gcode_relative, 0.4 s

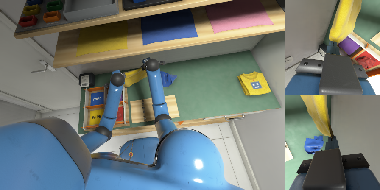R 661 -151 263, 58 16 -80, 77 22 60, 2. L 605 45 265, 58 17 -79, -76 -22 -61, 2. Base. Camera 111 -157 1044, 39 6 -92, -10 -99 -11

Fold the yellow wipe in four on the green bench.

T1 G91 G1 X-0.2 Y0.3 Z1.6 A0.4 B-0.7 C-0.3 S1.0
T2 G91 G1 X0.3 Y1.5 Z1.3 A0.4 B-0.3 C-0.4 S0.2
